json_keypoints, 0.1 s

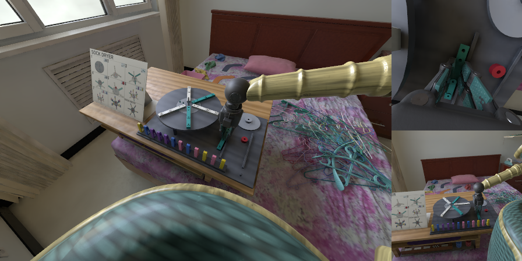R 539 45 39, 0 0 -100, -11 -99 0, 18. Camera 122 29 522, 60 25 -76, 38 -93 0
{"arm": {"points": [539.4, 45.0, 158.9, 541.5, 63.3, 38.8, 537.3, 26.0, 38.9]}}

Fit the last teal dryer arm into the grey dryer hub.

{"arm": {"points": [539.7, 45.9, 186.6, 541.0, 55.7, 66.6, 538.6, 35.9, 66.6]}}
